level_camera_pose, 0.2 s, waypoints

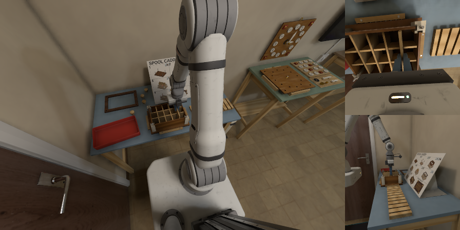R 26 644 488, 0 100 -1, 96 0 26, 4. Base. Camera 738, 0 83 56, 100 0 0
R507661372500600499596500526004 B500500500

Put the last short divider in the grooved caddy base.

R507664372500600499596500526000
